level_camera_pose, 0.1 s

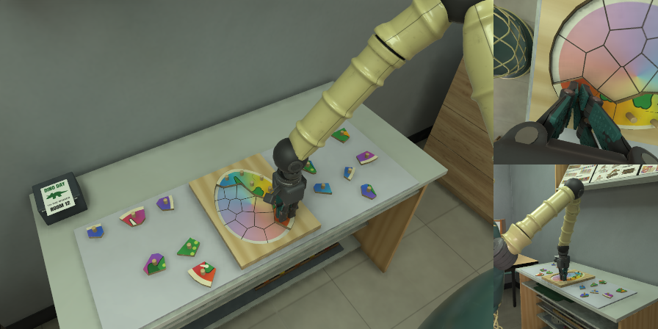R 93 896 670, 0 100 0, -46 0 89, 5. Camera 944, -1 72 69, 100 2 0
R523724418500600500454500589005

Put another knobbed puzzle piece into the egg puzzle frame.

R524724417501600500454500589014
